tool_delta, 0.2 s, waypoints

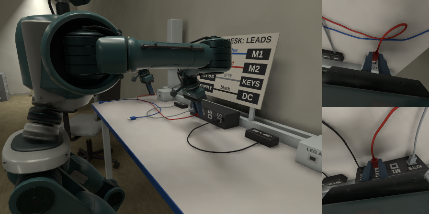R 171 276 865, 31 94 14, -43 0 90, 17. L -63 272 1284, 31 94 14, -45 2 89, 17. Base. Camera 337, 0 28 96, 100 0 0

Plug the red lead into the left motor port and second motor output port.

R492501520499499495483 L491501521497499496483 B500500500
